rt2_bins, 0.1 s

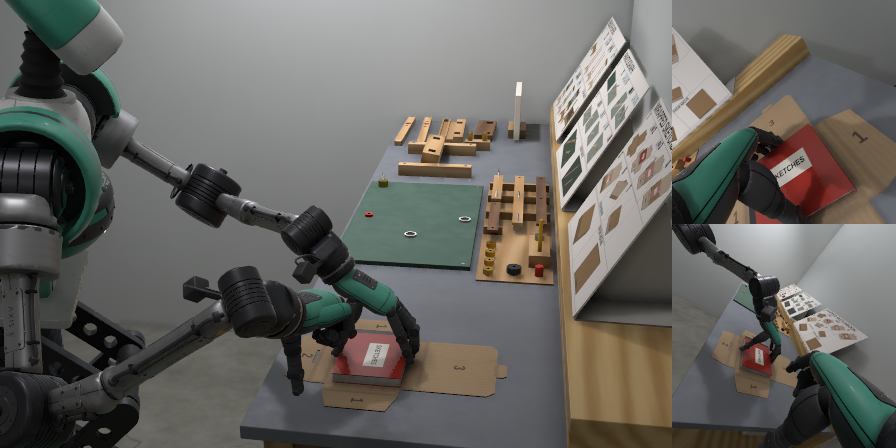R 420 -350 131, 22 25 -94, 62 71 34, 69, tips 15 -11 123, 15 102 124, 6 44 74, -10 40 66, -21 39 60. L 527 -157 20, 0 0 -100, -94 34 0, 96, tips 15 12 123, 21 -104 125, 4 -104 125, -13 -104 121, -28 -97 106. Base. Camera 290 -1422 724, 13 93 -35, 99 -15 -2

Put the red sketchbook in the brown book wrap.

0 131 131 126 128 128 128 118 128 132 128 128 125 125 128 128 128 128 128 128 128 128 128 128 128 127 128 127 128 0 128 135 126 128 124 127 128 125 128 128 126 128 128 128 128 128 128 128
